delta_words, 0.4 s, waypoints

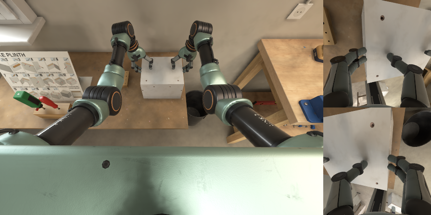R 99 598 525, -27 96 1, 96 27 1, 45, tips 0 -31 145, 12 31 146, -12 32 147. L -95 598 524, 28 96 1, 96 -28 1, 45, tips 0 31 146, 12 -31 147, -12 -31 147. Base. Camera 773, 0 91 42, 100 0 0

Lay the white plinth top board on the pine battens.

R left 11 down 1 tipleft 1 close 16t500500500i500479496m500478494 L right 10 down 1 near 1 tipright 1 close 15t500500500i500519496m500520495
